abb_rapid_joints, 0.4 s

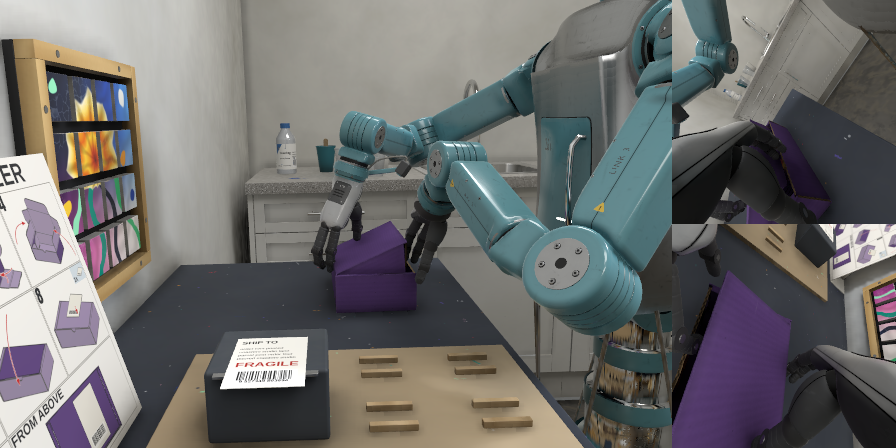R joints 66 34 -69 106 50 -87 4, 480 -151 80, -2 -46 -89, 56 73 -39, 85, tips 15 -4 124, 22 95 126, 4 96 125. L joints 38 18 -61 122 35 -72 -18, 353 -55 73, 28 -8 -96, -3 100 -9, 83, tips 15 2 125, 21 -96 125, 4 -96 125. Torso joints 300. Base. Camera 468 878 322, 2 -98 -18, -100 -2 -2
T_ROB_R: MoveAbsJ [65.6,33.8,-68.7,106.0,49.8,-86.9,4.3], vmax, fine, tool0;
T_ROB_R: g_MoveTo 84.6;
T_ROB_R: Set_thumb [15.1,-3.6,124.0];
T_ROB_R: Set_index [21.8,95.3,125.6];
T_ROB_R: Set_middle [4.3,96.5,125.1];
T_ROB_L: MoveAbsJ [37.6,18.2,-60.5,121.8,35.4,-71.6,-17.9], vmax, fine, tool0;
T_ROB_L: g_MoveTo 83.0;
T_ROB_L: Set_thumb [15.3,2.2,124.8];
T_ROB_L: Set_index [21.4,-95.7,125.2];
T_ROB_L: Set_middle [4.0,-95.8,125.5];
Set_torso [299.7];
Set_base [0.0,0.0,0.0];

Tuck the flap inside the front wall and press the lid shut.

T_ROB_R: MoveAbsJ [60.9,38.8,-66.8,111.4,45.9,-79.8,8.0], vmax, fine, tool0;
T_ROB_R: g_MoveTo 68.1;
T_ROB_R: Set_thumb [20.3,3.4,124.9];
T_ROB_R: Set_index [21.7,93.7,125.6];
T_ROB_R: Set_middle [4.3,96.1,125.5];
T_ROB_L: MoveAbsJ [36.6,18.1,-61.4,125.5,32.4,-73.7,-15.7], vmax, fine, tool0;
T_ROB_L: g_MoveTo 83.1;
T_ROB_L: Set_thumb [16.1,1.8,124.2];
T_ROB_L: Set_index [21.5,-95.0,124.9];
T_ROB_L: Set_middle [3.0,-96.8,125.5];
Set_base [0.1,-0.1,0.0];
